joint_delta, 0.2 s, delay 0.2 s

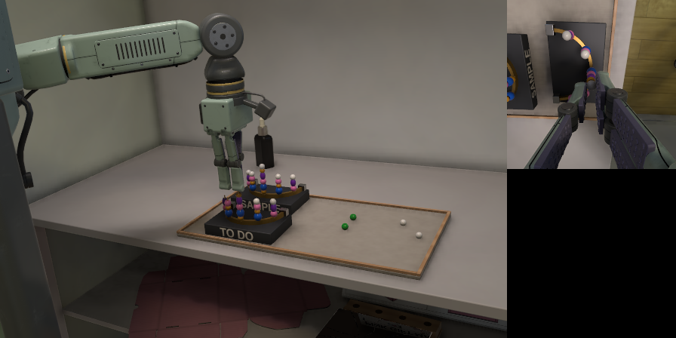R joints -42 100 84 105 79 93 36, 702 -98 115, 0 0 -100, -98 18 0, 10. Torso joints 482. Base. Camera -147 -409 431, 90 29 -32, 28 -96 -8

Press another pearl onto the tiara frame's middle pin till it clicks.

R501496507502507496499497 B500500500
